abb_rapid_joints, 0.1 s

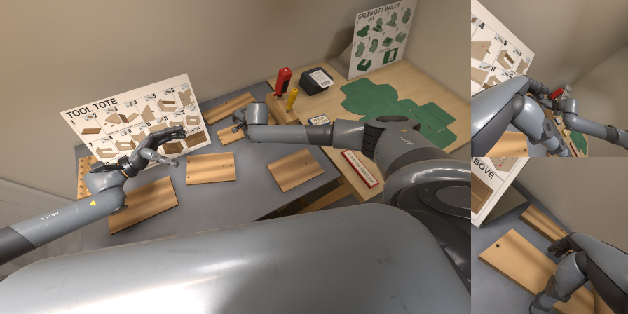R joints 44 45 -79 90 20 -45 65, 601 -116 38, 1 -7 -100, 96 28 -1, 96, tips 17 -10 123, 29 103 124, 6 104 125, -18 104 121. L joints 7 78 -59 120 32 35 101, 414 119 240, -15 -99 -2, -99 15 0, 96, tips 17 11 122, 29 -105 124, 6 -105 125, -18 -105 121. Torso joints 843. Base. Head -9 62. Camera 114 -10 698, 46 -7 -89, -16 -99 0
T_ROB_R: MoveAbsJ [44.4,45.0,-78.8,89.6,19.9,-44.7,65.0], vmax, fine, tool0;
T_ROB_R: g_MoveTo 96.0;
T_ROB_R: Set_thumb [16.9,-10.4,122.6];
T_ROB_R: Set_index [28.8,103.3,124.4];
T_ROB_R: Set_middle [5.6,103.7,125.2];
T_ROB_R: Set_ring [-17.7,104.0,120.9];
T_ROB_L: MoveAbsJ [6.9,78.1,-58.8,120.1,32.2,34.5,101.3], vmax, fine, tool0;
T_ROB_L: g_MoveTo 96.0;
T_ROB_L: Set_thumb [16.8,11.4,122.4];
T_ROB_L: Set_index [28.9,-104.7,123.9];
T_ROB_L: Set_middle [5.6,-105.0,124.6];
T_ROB_L: Set_ring [-17.8,-104.8,121.0];
Set_torso [843.4];
Set_base [0.0,0.0,0.0];
Set_head [-9.1,62.4];

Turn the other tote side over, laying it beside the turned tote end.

T_ROB_R: MoveAbsJ [45.3,52.3,-77.0,96.4,24.5,-45.3,62.0], vmax, fine, tool0;
T_ROB_R: Set_thumb [16.9,-10.5,122.6];
T_ROB_R: Set_index [29.0,103.2,124.4];
T_ROB_R: Set_middle [5.6,103.0,124.4];
T_ROB_R: Set_ring [-17.9,103.6,121.1];
T_ROB_L: MoveAbsJ [6.8,78.1,-58.8,120.3,32.3,34.3,101.2], vmax, fine, tool0;
T_ROB_L: Set_thumb [16.7,11.4,122.5];
T_ROB_L: Set_index [28.8,-104.9,124.2];
T_ROB_L: Set_middle [5.6,-105.3,124.6];
T_ROB_L: Set_ring [-18.0,-105.2,121.0];
